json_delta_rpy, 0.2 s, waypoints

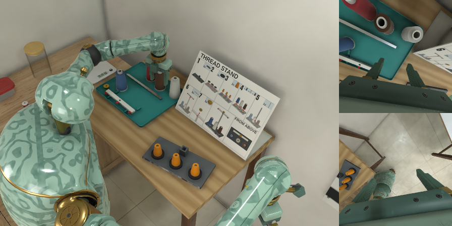R 530 -355 326, 0 0 -100, 0 -100 0, 110. L 483 457 146, -1 -2 -100, 66 -75 1, 62. Base. Camera 168 -726 1236, 20 65 -73, 96 -29 0

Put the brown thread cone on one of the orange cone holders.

{"right": {"position": {"x": 0.0, "y": -0.1, "z": 0.0}}, "left": {"position": {"x": 15.8, "y": 48.5, "z": 5.4}, "rotation": {"roll": 0.4, "pitch": -0.3, "yaw": 0.1}}}
